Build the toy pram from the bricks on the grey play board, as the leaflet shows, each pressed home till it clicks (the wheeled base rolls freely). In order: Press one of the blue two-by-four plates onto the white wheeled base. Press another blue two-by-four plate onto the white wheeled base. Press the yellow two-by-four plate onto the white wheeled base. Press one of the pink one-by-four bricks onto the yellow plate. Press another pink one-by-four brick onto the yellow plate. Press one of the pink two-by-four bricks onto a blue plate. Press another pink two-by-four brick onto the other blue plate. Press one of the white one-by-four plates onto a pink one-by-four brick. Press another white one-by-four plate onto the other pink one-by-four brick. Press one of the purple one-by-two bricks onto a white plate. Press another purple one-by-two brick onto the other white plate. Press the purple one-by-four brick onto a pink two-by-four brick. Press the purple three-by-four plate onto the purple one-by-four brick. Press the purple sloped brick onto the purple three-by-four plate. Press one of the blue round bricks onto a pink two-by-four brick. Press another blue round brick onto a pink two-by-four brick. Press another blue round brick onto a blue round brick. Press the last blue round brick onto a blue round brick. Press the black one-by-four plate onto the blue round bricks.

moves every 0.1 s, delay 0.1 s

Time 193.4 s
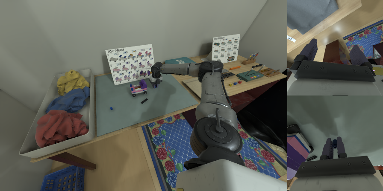C547 R523636411500600500595500533015e587572363 L410576150500600500537501593094e468533092 E431547

R467452487499511500500
R451464481499516500500
R441477477500520500500
R436491475500521500500
R438501475500521500500
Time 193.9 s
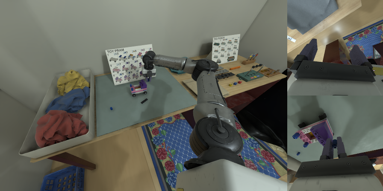C547 R501617402500600500600500507015e573573368 L409576150500600499537501593094e468533092 E431547

R444512477500519499500e455503509 Le500500500
R452519480500517500500
R467518487500511500500
R483514493500506500500
R495507498
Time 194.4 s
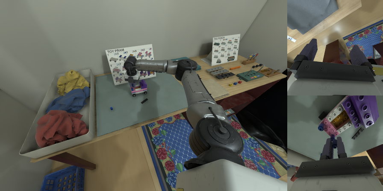C547 R477624392501600500598499479015e555575372 L409576149500600499537501593094e468533092 E431547

hold
hold
hold
hold
R500500500
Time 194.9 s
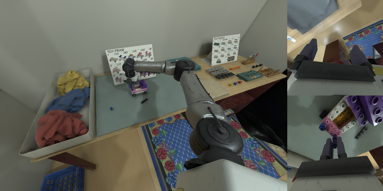C547 R476625392501600500598499478015e555575372 L409576150500600500537501593094e468533092 E431547

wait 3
R500501500
R500502500
R500503500
R500503500
R500504500
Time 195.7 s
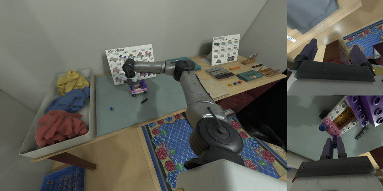C547 R476626392501600500598499478015e555575372 L409576150500600500537501593094e468533092 E431547

R500505500
R500506500
R501506500
R500504500
R500503500
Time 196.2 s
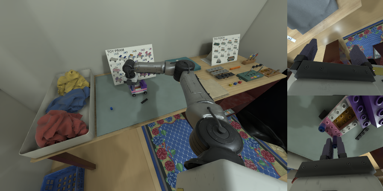C547 R476627392501600500598499478015e555576372 L409576150500600500537501593094e468533092 E431547

R500502500
R501500500
hold
hold
hold
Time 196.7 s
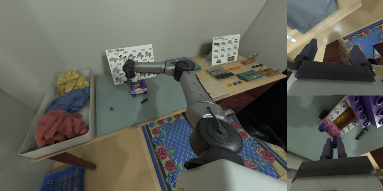C547 R476627392501600500598499478015e555576372 L409576150500600500537501593094e468533092 E431547

hold
R500500500500500500510
R500500500500500500506
hold
hold
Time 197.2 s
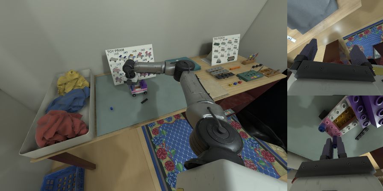C547 R476627392501600500598499478020e555576372 L409576150500600500537501593094e468533092 E431547

hold
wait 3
R500494500
R500487500
R500483500
R499484499
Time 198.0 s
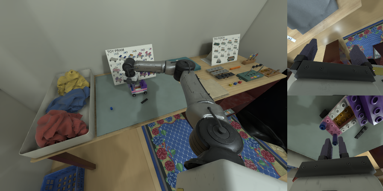C547 R476622392501600500598499478021e555575372 L409576150500600500537501593094e468533092 E431547

R494490494500498500500
R487496488500495500507
R476500478500489500500
R467502468500485500500
R460508461500483500500e465500500
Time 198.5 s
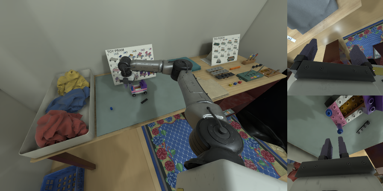C547 R467620383501600500600499492021e548575372 L409576150500600499537501593094e468533092 E431547

R457516458500481500500
R456525457500480501500
R457533458499481501500
R462534463499484500500
R469531470500487500500
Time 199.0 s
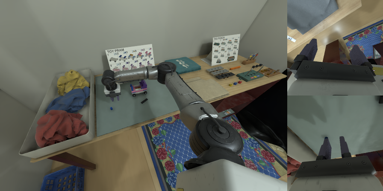C547 R445633362500600500597500525028e526579369 L409576149500600499537501593094e468532092 E431547

R481522481500491501500
R491513490500495501500
R497505497
hold
R499499500500500500500
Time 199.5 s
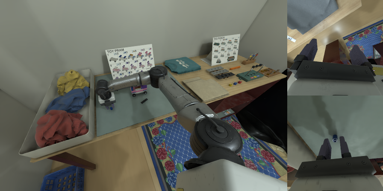C547 R439640357500600500594500533028e520583367 L409576150500600499537501593094e468533092 E431547

hold
hold
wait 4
R501505500
R501510500
R501513500
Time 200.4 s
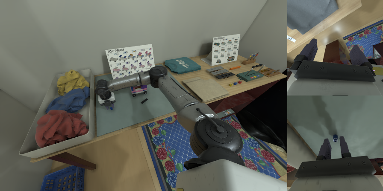C547 R440641357500600500594500533028e520583367 L409576150500600500537501593094e468533092 E431547

R500512500
R500510500
R500506500
hold
R500501500
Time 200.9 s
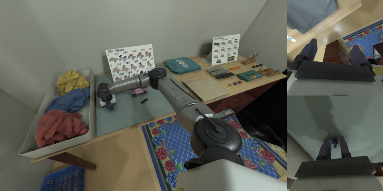C547 R440646357500600500594500533028e520585367 L409576150500600500537501593094e468533092 E431547

R500500500500500500481
hold
hold
hold
hold
hold
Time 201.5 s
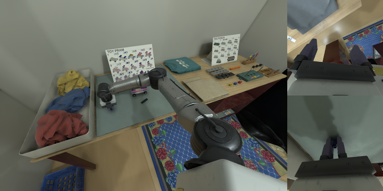C547 R440646357500600500594500533015e520585367 L409576150500600500537501593094e468533092 E431547

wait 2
R502494503500501500500
R505486507500502500500
R512472518500506500500
R520461529500510500500
R528455540500514500500
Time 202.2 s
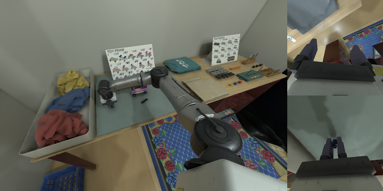C547 R443637362500600500596500528015e526581369 L409576149500600500537501593094e468533092 E431547

R533457547500516499500
R535467549500517499500e532484506
R535478550500517500500
R535489550500517500500
R534497548500517500500
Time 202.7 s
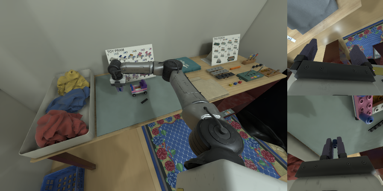C547 R460620386500600500600500499015e542574372 L409576150500600500537500593094e468533092 E431547

R529501541501515500500
R523502533501512500500
R514507520500507499500
R507511510500503499500
R502511503
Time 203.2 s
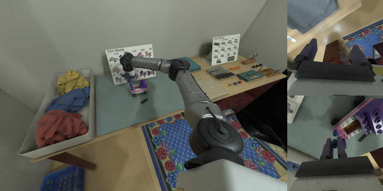C547 R473622403500600500597500478015e548575372 L409576150500600500537500593094e468533092 E431547

R500508501
R500505500
hold
hold
hold
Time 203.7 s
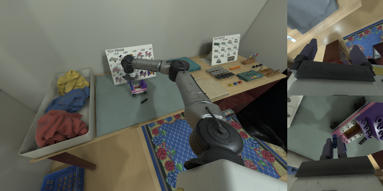C547 R473625404500600500597500478015e548576372 L409576150500600500537501593094e468532092 E431547

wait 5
R499501500
R499502500500500501500
R500503500
R501504500
R500504500
R500504500
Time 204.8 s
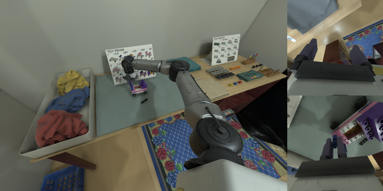C547 R473626404500600500597500478015e548576372 L409576150500600500537501593094e468532092 E431547

R500505500
R500505500
hold
hold
R500502500
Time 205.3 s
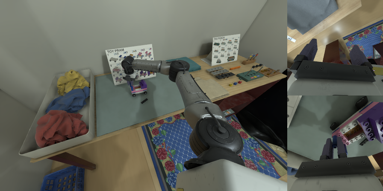C547 R473627404499600500597500478015e548576372 L409576150500600500537501593094e468533092 E431547

R501501500
R501500500
hold
hold
R499500500500500500510
